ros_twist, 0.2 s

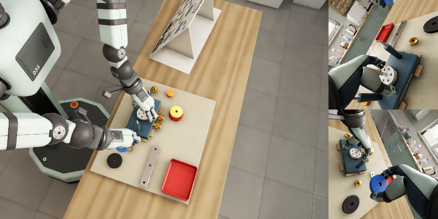R 464 -153 155, -1 1 -100, 85 52 -1, 48, tips 13 9 105, 20 69 105, 5 69 105, -8 36 47. L 470 5 61, 0 -1 -100, -94 35 0, 66, tips 12 1 104, 20 -79 105, 5 -79 106, -9 -34 56. Base. Camera 624 -368 936, -9 42 -90, 95 31 5

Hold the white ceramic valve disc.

right_twist: {linear: {x: 0.001, y: 0.005, z: 0.000}, angular: {x: 0.00, y: 0.00, z: 0.00}}
right_gripper: {position: 0.033}
right_thumb: {thumb_x: 0.000, thumb_y: 0.000, thumb_z: 0.000}
right_index: {index_x: 0.000, index_y: 0.000, index_z: 0.000}
right_middle: {middle_x: 0.000, middle_y: 0.000, middle_z: 0.000}
right_ring: {ring_x: 0.000, ring_y: 0.000, ring_z: 0.000}
left_twist: {linear: {x: 0.000, y: 0.000, z: 0.000}, angular: {x: 0.00, y: 0.00, z: 0.00}}
left_gripper: {position: 0.067}
left_thumb: {thumb_x: 0.000, thumb_y: 0.000, thumb_z: 0.000}
left_index: {index_x: 0.000, index_y: 0.000, index_z: 0.000}
left_middle: {middle_x: 0.000, middle_y: 0.000, middle_z: 0.000}
left_ring: {ring_x: 0.000, ring_y: 0.000, ring_z: 0.000}
cmd_vel: {linear: {x: 0.000, y: 0.000}, angular: {z: 0.00}}
